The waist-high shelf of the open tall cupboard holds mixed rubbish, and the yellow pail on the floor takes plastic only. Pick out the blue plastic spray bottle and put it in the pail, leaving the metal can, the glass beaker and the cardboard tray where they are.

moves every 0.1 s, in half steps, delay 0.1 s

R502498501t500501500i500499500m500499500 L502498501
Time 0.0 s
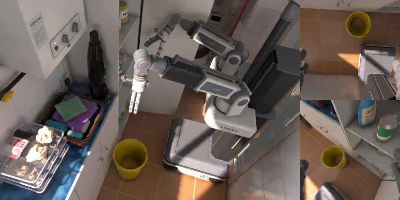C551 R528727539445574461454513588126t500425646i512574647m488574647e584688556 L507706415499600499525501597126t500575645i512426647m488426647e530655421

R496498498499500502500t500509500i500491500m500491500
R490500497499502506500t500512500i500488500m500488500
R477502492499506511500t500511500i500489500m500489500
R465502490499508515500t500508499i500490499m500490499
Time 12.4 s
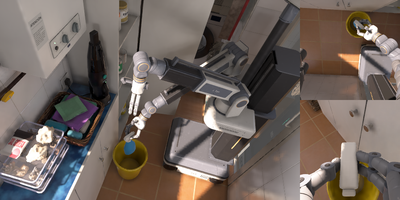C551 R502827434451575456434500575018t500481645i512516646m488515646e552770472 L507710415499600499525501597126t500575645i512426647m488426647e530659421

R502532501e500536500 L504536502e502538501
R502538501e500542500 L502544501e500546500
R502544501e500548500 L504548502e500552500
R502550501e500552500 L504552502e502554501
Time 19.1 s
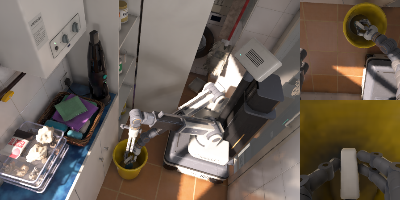C551 R502922434451575456434500575031t500474646i512522646m488522647e552866471 L507804415499600499525501597126t500575645i512426647m488426647e530754421

Rt500494500i500508500m500509500
hold
hold
R502494501t500493500i500507500m500507500
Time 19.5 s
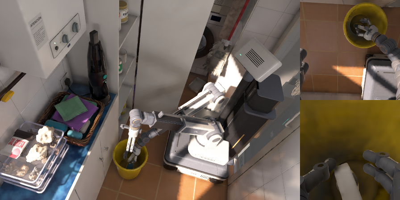C551 R502922434451575456434500575042t500470646i512529646m488529647e552866471 L507804415499600499525501597126t500575645i512426647m488426647e530754421

R503488504t500485500i500515500m500515500
R506476506t500478500i500523500m500522500
R510462507501500498500t500474500i500527500m500526500
R512446511t500473500i500528500m500525500
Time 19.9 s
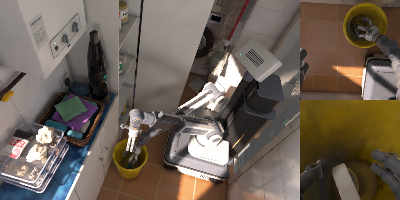C551 R503917435451576457434500575091t500445646i512554647m488553647e553862472 L507804415499600499525501597126t500575645i512426647m488426647e530754421

R515430515504500497500t500476499i500521500m500525499
R517414516504500497500t500485499i500514499
R519402515505500496500t500492499i500508499
R518394517
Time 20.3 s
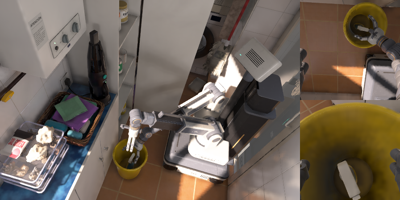C551 R507900438453578459434500575126t500425645i512572646m488574646e556847475 L507804415499600499525501597126t500575645i512426647m488426647e530754421

R517388516503500495500t500499500
R512394511503500495500
R506410506504500497500
R504430502503500499500
